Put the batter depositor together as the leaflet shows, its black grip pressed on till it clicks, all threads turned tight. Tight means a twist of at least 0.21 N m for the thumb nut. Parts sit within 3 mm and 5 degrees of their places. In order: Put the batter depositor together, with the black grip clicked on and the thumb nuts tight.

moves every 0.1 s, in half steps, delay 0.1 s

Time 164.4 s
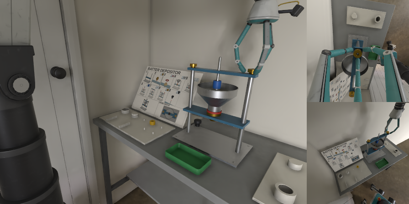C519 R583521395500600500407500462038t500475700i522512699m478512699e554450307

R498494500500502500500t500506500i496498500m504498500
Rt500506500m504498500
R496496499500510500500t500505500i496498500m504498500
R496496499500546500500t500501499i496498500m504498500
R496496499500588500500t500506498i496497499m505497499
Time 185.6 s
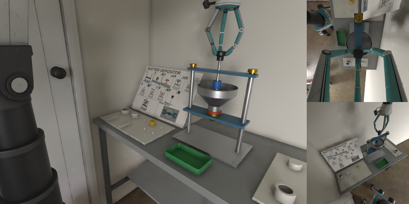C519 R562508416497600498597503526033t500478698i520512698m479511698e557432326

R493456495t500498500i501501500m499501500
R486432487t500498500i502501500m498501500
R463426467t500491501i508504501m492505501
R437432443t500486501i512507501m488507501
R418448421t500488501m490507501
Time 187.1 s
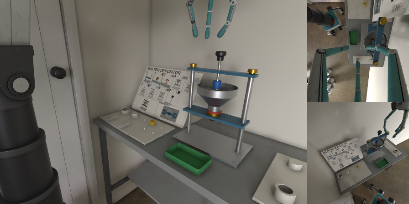C519 R543493397497600498597503526066t500461699i534520699m466520699e555438310

hold
hold
hold
hold
hold
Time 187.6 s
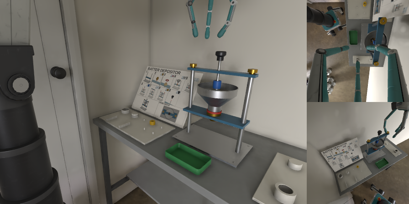C519 R543493397497600497597503526066t500461699i534520699m466520699e555438310

done
